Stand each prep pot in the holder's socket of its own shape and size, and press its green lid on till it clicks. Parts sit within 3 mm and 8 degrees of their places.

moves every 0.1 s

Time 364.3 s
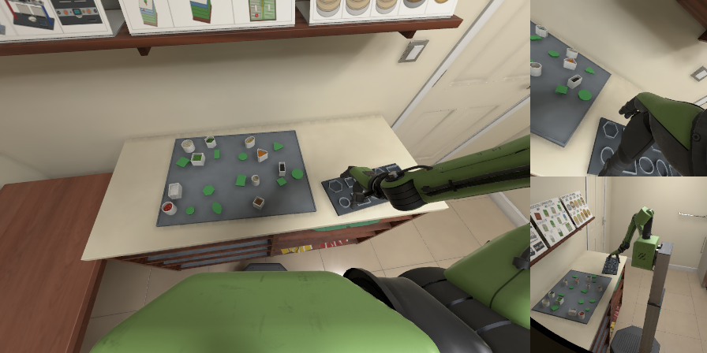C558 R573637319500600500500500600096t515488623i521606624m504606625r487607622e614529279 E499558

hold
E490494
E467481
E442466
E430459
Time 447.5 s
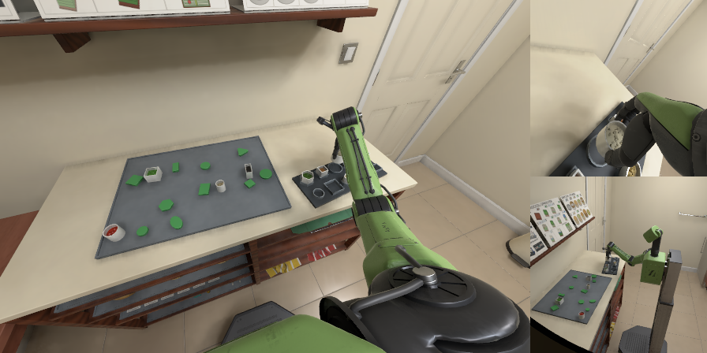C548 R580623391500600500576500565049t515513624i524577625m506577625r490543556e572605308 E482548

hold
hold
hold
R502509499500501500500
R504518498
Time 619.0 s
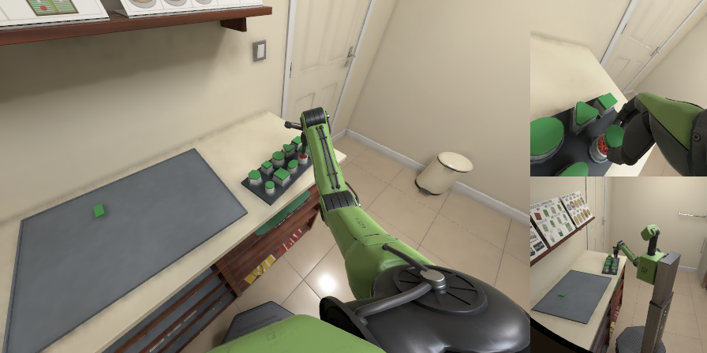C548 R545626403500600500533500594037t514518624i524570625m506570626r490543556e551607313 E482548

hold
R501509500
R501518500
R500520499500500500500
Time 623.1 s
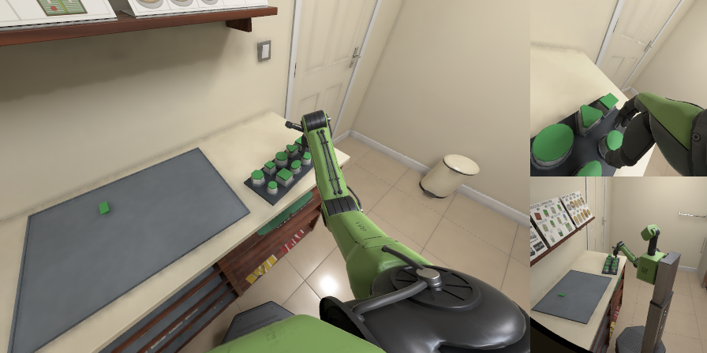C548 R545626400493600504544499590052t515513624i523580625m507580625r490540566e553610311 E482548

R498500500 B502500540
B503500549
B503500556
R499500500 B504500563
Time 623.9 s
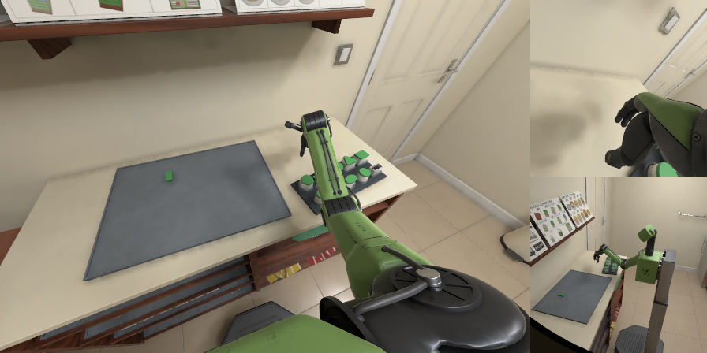C548 R545626400493600504544500590052t515513624i523580625m507580625r490540566e550610312 E482548

B505500585
R499499499 B505500587
B505500587
B505500587
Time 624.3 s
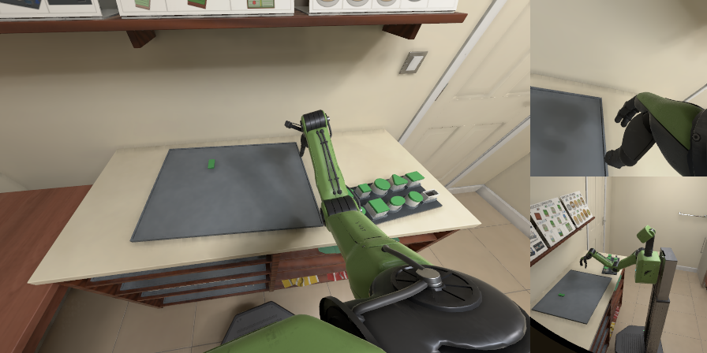C548 R544626400493600504544500590052t515513624i523580625m507580625r490540566e550610312 E482548

B505500586
B505500583
B505500579
R500500500 B505500575
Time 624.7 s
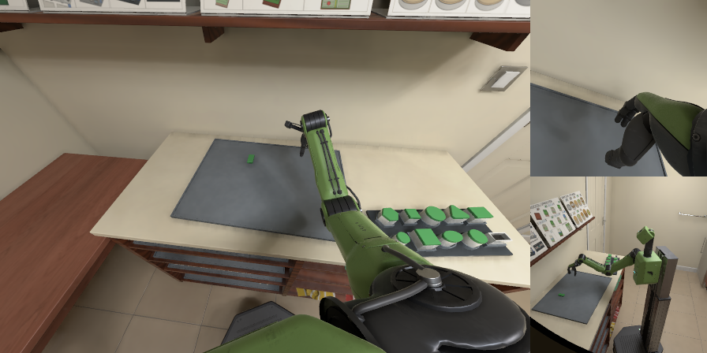C548 R545626400493600504544500590052t515513624i523580625m507580625r490540566e550610312 E482548

B505500570
B504500564
B504500557
B503500548
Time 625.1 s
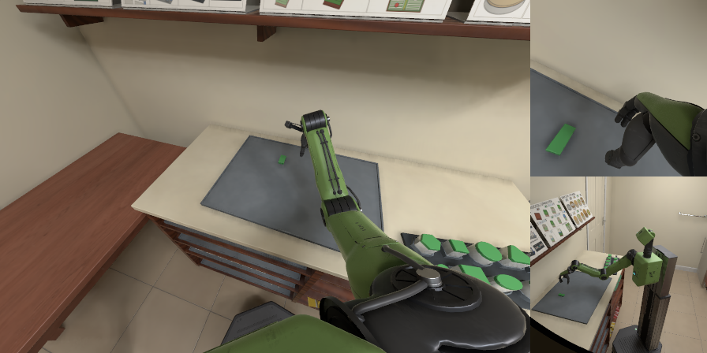C548 R545626400493600504544500590052t515513624i523580625m507580625r490540566e551610312 E482548

B503500539
R501500500 B502500531
B502500522
R501500500 B501500513
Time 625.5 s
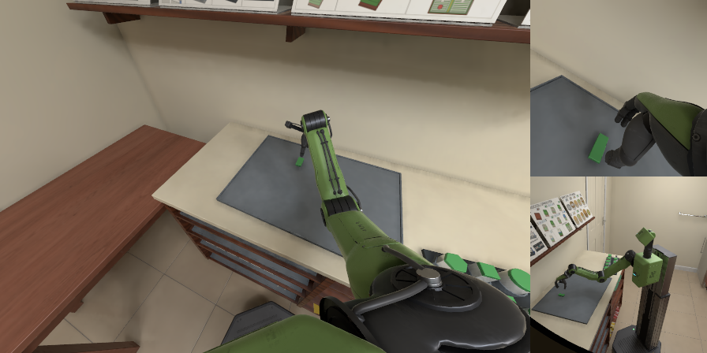C548 R545626400493600504544500590052t515513624i523580625m507580625r490540566e553610311 E482548

R501499499
hold
hold
hold
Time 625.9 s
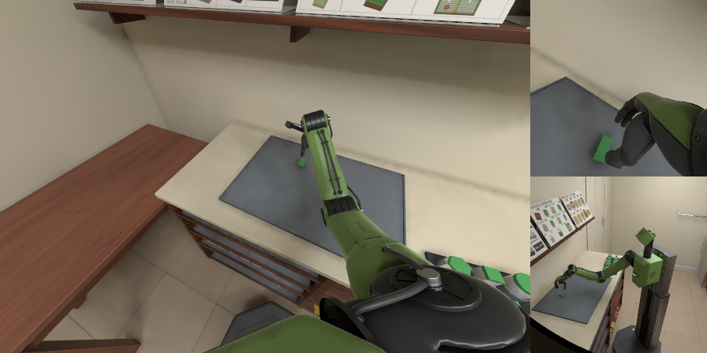C548 R545626400493600504544499590052t515513624i523580625m507580625r490540566e553610311 E482548

hold
R500509500t500498500i500503500m499503500
R501518500t500490500i500510500m499510500
R501524500
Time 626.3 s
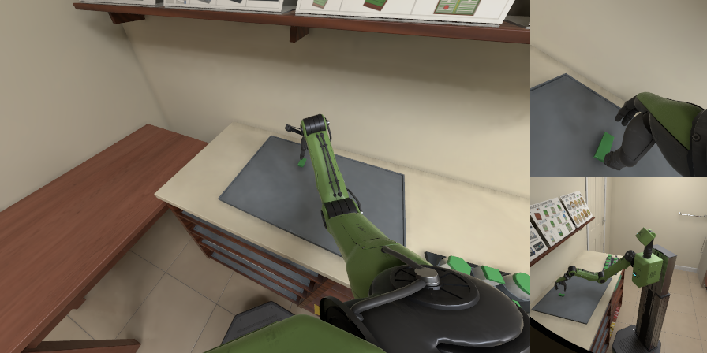C548 R545630400493600504544500590064t515508625i523587625m506586625r490540566e553611310 E482548

R500524500
R500523500
R500521500
R500513500
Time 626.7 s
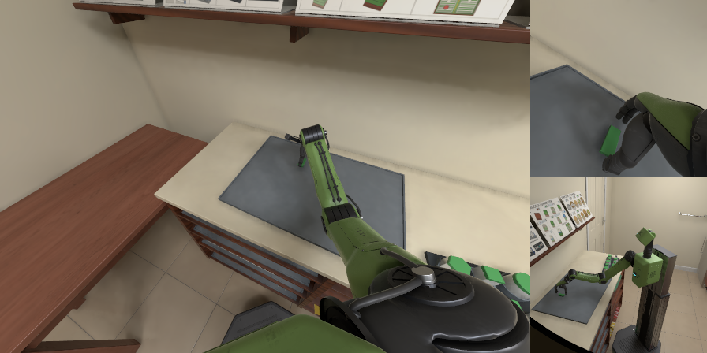C548 R546639400492600504544500590072t515503624i523590625m506590625r490540566e553614307 E482548

R500505500500500500500
hold
R499500500
hold
hold
R499500500
R499500500500500500500
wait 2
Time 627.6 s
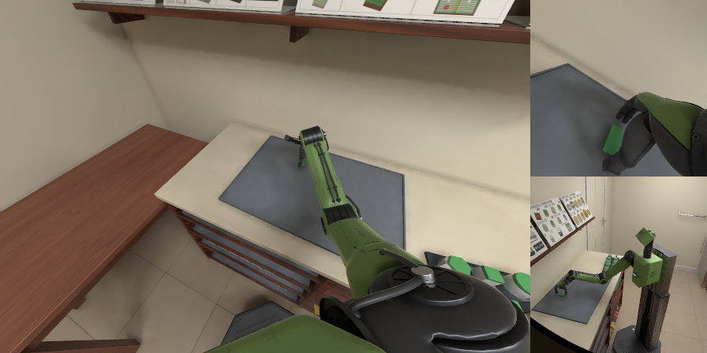C548 R545640400492600504544500590072t515503624i523590625m506590625r490540566e553614307 E482548

R501507499t500505500i500494500m500495500
R501513499
R501512499i500494500m500495500
R500505500t500504500i500495500m500495500
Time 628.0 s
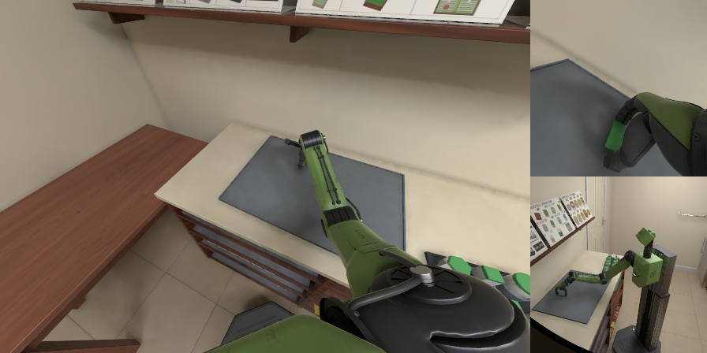C548 R546644400492600503544500590062t515508624i523584625m506585625r490540566e553615306 E482548

Rt500504500i500495500m500495500
Rt500504500i500495500m500495500
R500500500t500504500i500495500m501495500
Rt500504500i500495500m501495500
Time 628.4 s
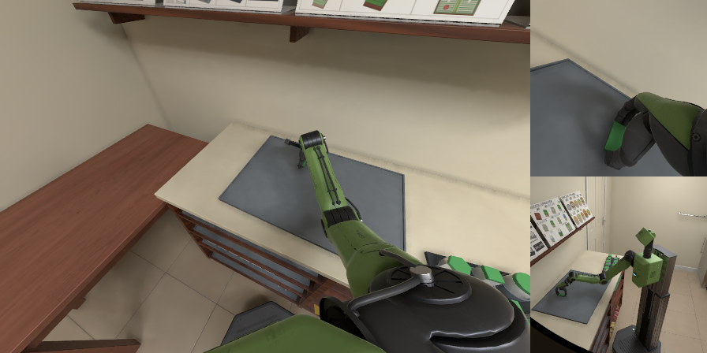C548 R546644400492600504544500590052t515511625i523578625m506579625r490540566e553615306 E482548

Rt500499500i501500500m500495500
Rt501511499i500496500m500496499r500500499
Rt502525496i499490498m499491497r500500497
R499498500t503535492i498484497m499486496
R499487500r500500497
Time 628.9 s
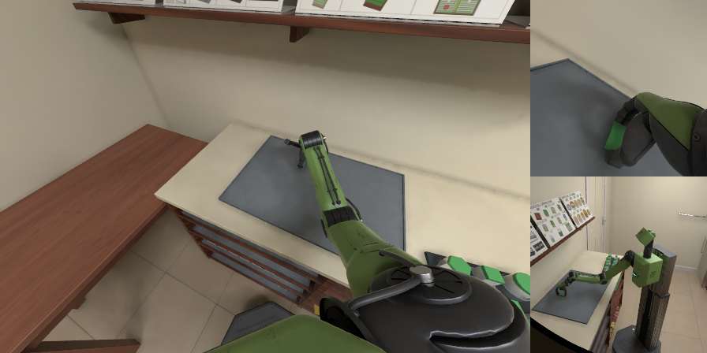C548 R546644400492600503544500590048t515514624i524577625m506577625r490540563e553615306 E482548

R501473501500501500500t502534491i499482496m500483495r500500497
R509461502500505500500
R519458503500509500500r500500497
R534468505500512500500
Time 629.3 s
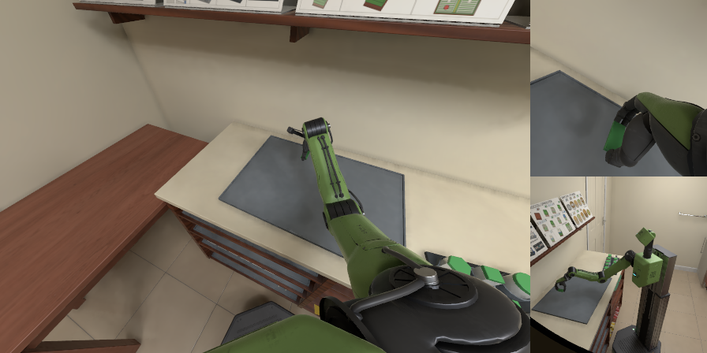C548 R549630401492600504549500587048t515514624i524577625m507577625r490540560e555611310 E482548

R546483507500514500500r500501497
R553495508500515499500
R553498509500514500500
R549500507500513500500t503534492r500501499
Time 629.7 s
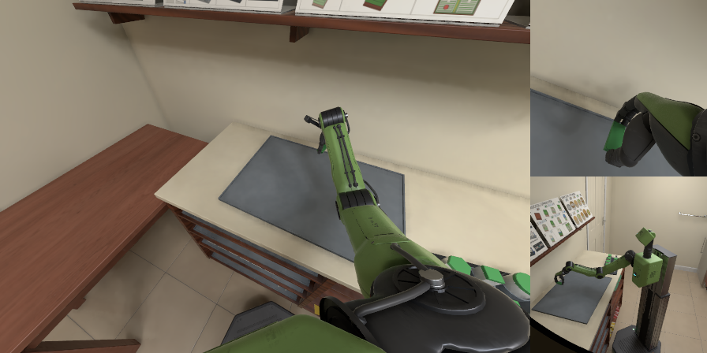C548 R569626404494600505566500575048t515514624i524577625m507577625r490541557e563604313 E482548

R541499506500511500500
R525500503
Rr500501499
hold
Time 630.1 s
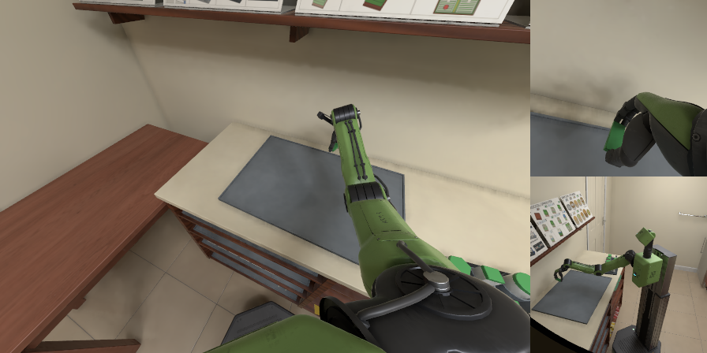C548 R580626406494600506573500568048t515514624i524576625m507577625r490542556e567599314 E482548

hold
hold
hold
B500500496
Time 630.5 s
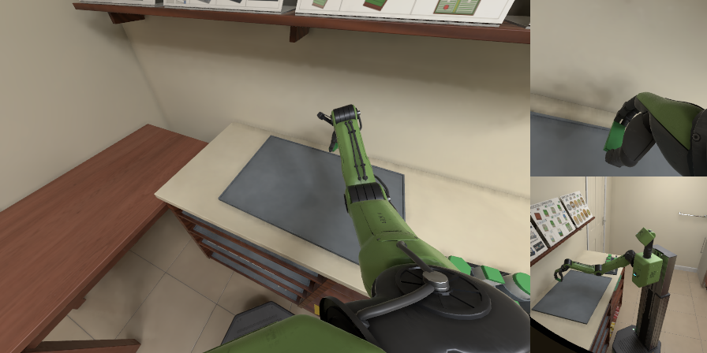C548 R580626406494600506573500569048t515514624i524576625m507577625r490543556e567600314 E482548

B500500488
B500500477
R502500499500501500500 B500500466
B500500457
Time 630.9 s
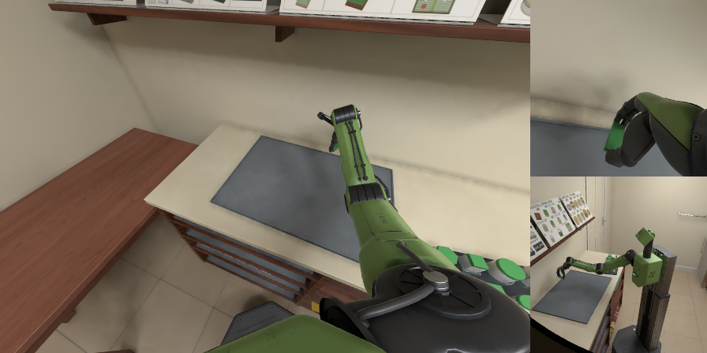C548 R580626405494600506573500568048t515514624i524576625m507577625r490543556e567600314 E482548

B500500449
R500499500 B500500442
B500500435
B500500429
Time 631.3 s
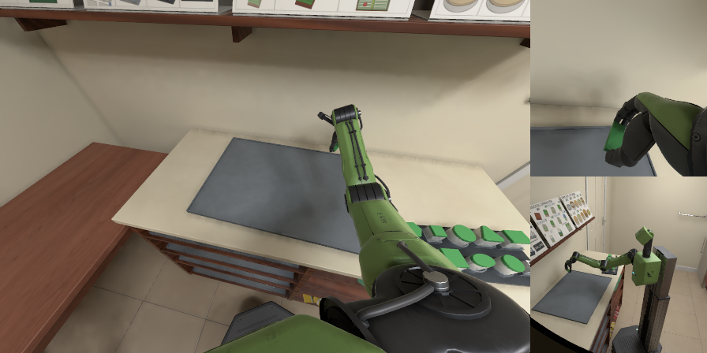C548 R581626405494600506573500568048t515514624i524576625m507577625r490543556e565600316 E482548

R501500499 B500500424
B500500419
B500500416
B500500414
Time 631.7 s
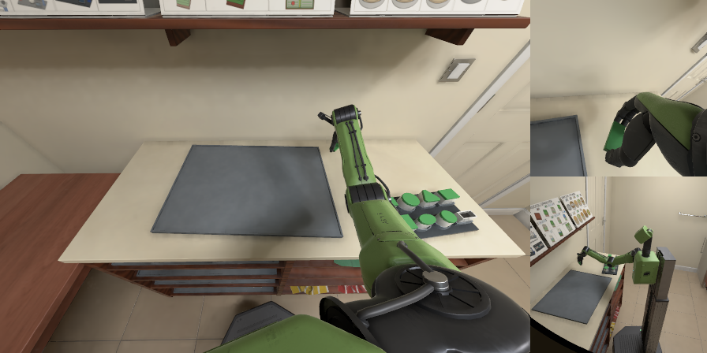C548 R581626405495600506573500568048t515514624i524576625m507577625r490543556e564600316 E482548

B500500414
Rt504534491 B500500414
B500500415
B500500417
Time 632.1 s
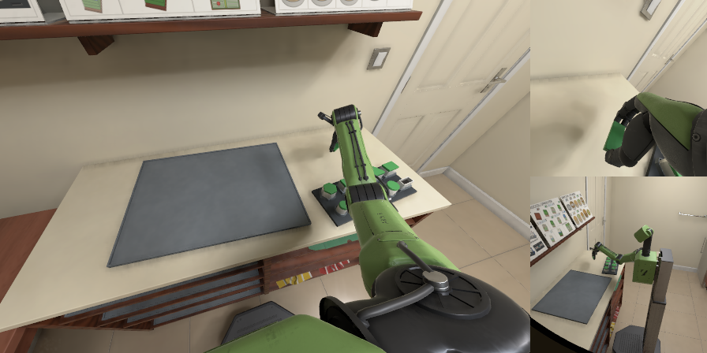C548 R581626405495600506573500568048t515514624i524576625m507577625r490543556e564600316 E482548

B500500422
B500500427
B500500432
B500500439
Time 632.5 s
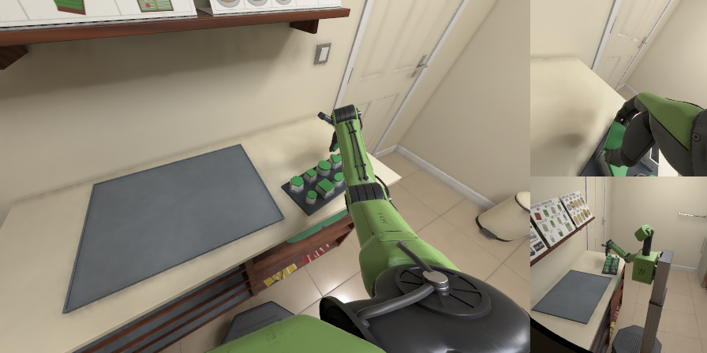C548 R581626405494600506573500568048t516514624i524576625m507577625r490543556e565600315 E482548

B500500446
R499499500 B500500454
B500500463
R499500500 B499500473
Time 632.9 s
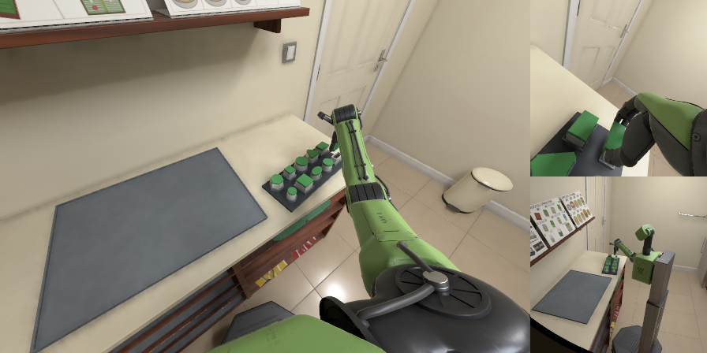C548 R580626405494600506573500568048t516514624i524576625m507577625r490543556e566600315 E482548

R499500500 B499500483
R498500500 B500500492
hold
hold
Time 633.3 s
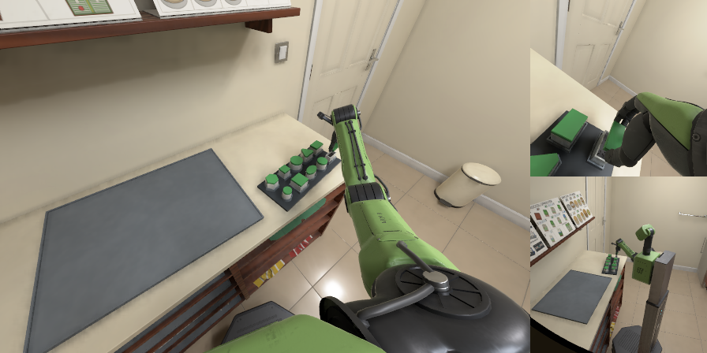C548 R580626406494600506573500568048t516514624i524576625m507577625r490543556e567600314 E482548

hold
hold
R499508499500499500500
R497517500
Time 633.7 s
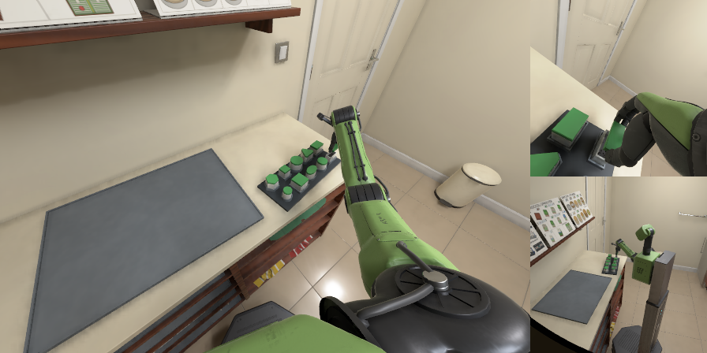C548 R580628405494600506573500569048t516514624i524576625m507577625r490543556e567600314 E482548

R497519500
R499514500
R500511500
R500511500
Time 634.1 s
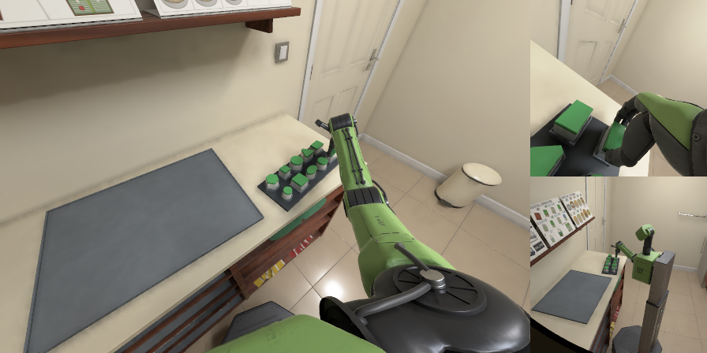C548 R580634405494600506573500569048t516514624i524576625m507577625r490543556e566602313 E482548

R499512500
R499514500500500500500
R499513499500500500500
R499511500
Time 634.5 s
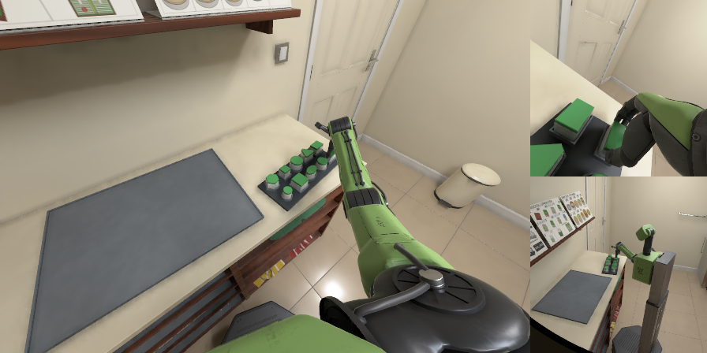C548 R580635407494600508572499569048t515514624i524576625m507577625r490543556e567603313 E482548

R500502500
R500493500
R500492500
hold
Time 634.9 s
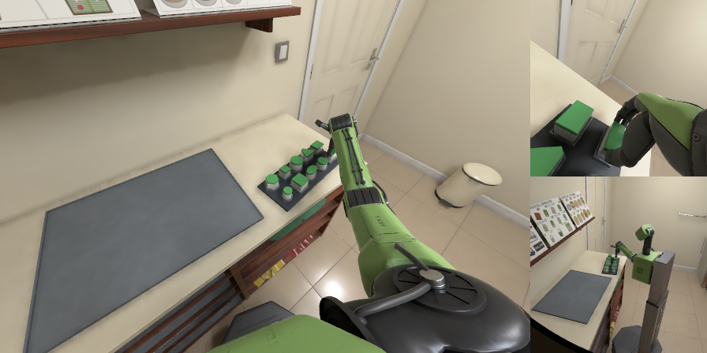C548 R579634405494600506573500569048t516514624i524576625m507577625r490543556e566602312 E482548

hold
R500498499500500500500
hold
R500499500
